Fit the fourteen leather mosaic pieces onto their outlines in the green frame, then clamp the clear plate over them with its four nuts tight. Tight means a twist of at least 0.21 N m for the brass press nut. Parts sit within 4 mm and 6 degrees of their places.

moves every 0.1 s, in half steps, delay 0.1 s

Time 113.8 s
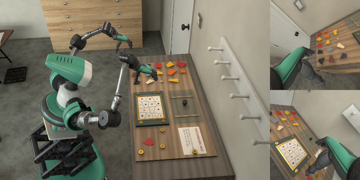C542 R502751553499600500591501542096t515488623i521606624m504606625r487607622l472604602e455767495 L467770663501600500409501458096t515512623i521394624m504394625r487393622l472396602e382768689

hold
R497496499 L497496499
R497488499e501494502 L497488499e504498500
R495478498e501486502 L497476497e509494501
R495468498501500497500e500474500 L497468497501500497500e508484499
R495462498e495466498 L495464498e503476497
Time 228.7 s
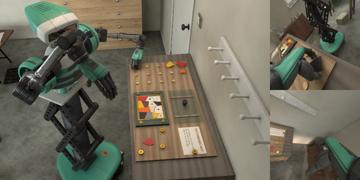C542 R461673445499600500588501453096t515488623i521606624m504606625r487607622l472604602e381685460 L487824687500600500541500591058t515490624i524416625m506416625r490460566l479461560e426752684

hold
L500502500
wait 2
Lt500497500i500503500m500503500
Lt500495500i500505500m500505500
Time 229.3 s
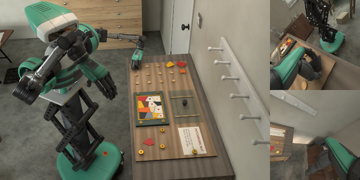C542 R461673445499600500588501453096t515488623i521606624m504606625r487607622l472604602e381685460 L487825687500600500541500591057t515489624i524417625m506417625r490460566l479461560e426752683

Li500505500
Lt500496500i500505500m500505500
Lt500501500i500505500m500505500
Lt500499500i500501500m501500500l500500499
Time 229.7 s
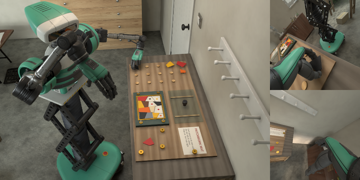C542 R461673445499600500588501453096t515488623i521606624m504606625r487607622l472604602e381685460 L487825687500600500541500591049t515487625i524423625m506422625r490460566l479461560e426752683

Lt500498500m500499500r500500499
Lt500496500i500499500r500500498l500500498
Lm500501500r500500498
Lr500500498
Li500501500
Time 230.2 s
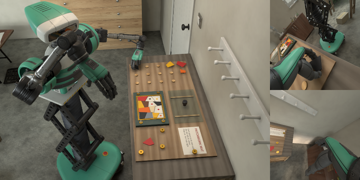C542 R461673445499600500588501453096t515488623i521606624m504606625r487607622l472604602e381685460 L487825687500600500541500591050t515486625i524422625m506421625r490460564l478461558e426752683

L500498500
L500492500l501499499
L500482500
L500466500
L500452496
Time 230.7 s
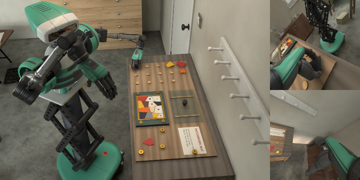C542 R461673445499600500588501453096t515488623i521606624m504606625r487607622l472604602e381685460 L487822687500600500541500591050t515486625i524422626m506421625r490460563l479460557e425751684

L507442469500498500500
L517442439500494500500e485494506
L526462408501490502500e494502500
L532486386501488502500e504512494
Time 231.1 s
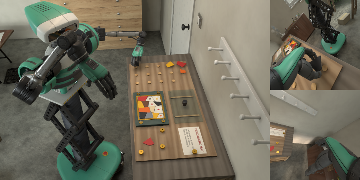C542 R460673445499600500588501453096t515488623i521606624m504606625r487607622l472604602e381685460 L490811676500600500537500593050t515486625i524422626m506421625r490460563l479460557e422750685

L534500374498486501500e511518489
L535502372497486499500
L535500372497486499500
L535500372499488498500
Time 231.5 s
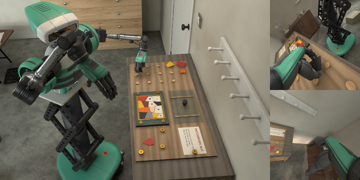C542 R461673445499600500588501453096t515488623i521606624m504606625r487607622l472604602e381685460 L495810653500600500530500596050t515486625i524422626m506421625r490460563l479460557e426753683

L536500374499488498500
L537500373499486498500
L537500373497486499500
L537500373497486499500t501497500
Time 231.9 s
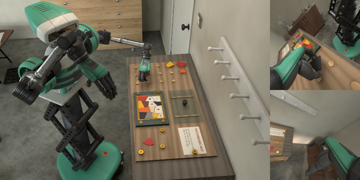C542 R460673445499600500588501453096t515488623i521606624m504606625r487607622l472604602e381685460 L503810624499600501520500598050t515486625i524422626m506421625r490460563l479460557e436755679

L536500374499486498500
L536502376499486498500
L533506388499488498500
L527514407499490498500
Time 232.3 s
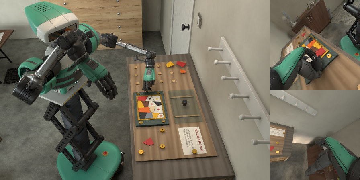C542 R461673445499600500588501453096t515488623i521606624m504606625r487607622l472604602e381685460 L509810601499600500512500599049t516486625i524421626m506421625r490460563l479460557e447760669

L517524441
L509530475
L502526495
L500518500
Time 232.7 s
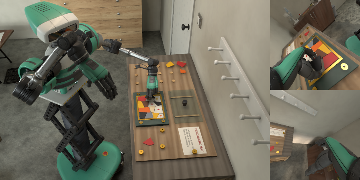C542 R461673445499600500588501453096t515488623i521606624m504606625r487607622l472604602e381685460 L512815590499600501509499600049t516486625i524421626m506421625r490460563l479460557e450764663

hold
hold
L500500500499498498500
hold
